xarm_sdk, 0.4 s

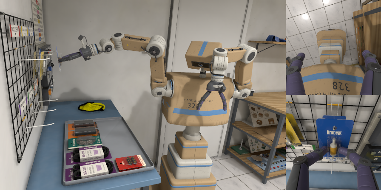R 162 -815 438, 20 -92 -33, -98 -22 0, 23, tips 0 -20 146, 0 20 146. L 281 -42 238, 0 0 -100, 0 -100 0, 126, tips 0 75 146, 0 -74 147. Base. Camera 1189 -555 566, -95 15 -28, 13 99 7
right.set_servo_cartesian([162.4, -814.7, 437.8, 179.8, -70.6, -77.3])
right.set_gripper_position(152)
right.move_thumb(0.0, -19.6, 145.8)
right.move_index(0.0, 19.6, 146.0)
left.set_servo_cartesian([280.9, -42.0, 237.6, -179.9, 0.1, 0.0])
left.set_gripper_position(850)
left.move_thumb(0.0, 74.6, 146.0)
left.move_index(0.0, -74.1, 146.5)
base.move(0.0, 0.0, 0.0)

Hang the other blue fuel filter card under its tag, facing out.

right.set_servo_cartesian([167.1, -836.1, 429.6, 180.7, -71.6, -78.2])
right.set_gripper_position(49)
right.move_thumb(0.0, -9.7, 142.4)
right.move_index(0.0, 4.4, 140.7)
left.set_servo_cartesian([281.0, -42.3, 237.5, -179.8, 0.0, 0.0])
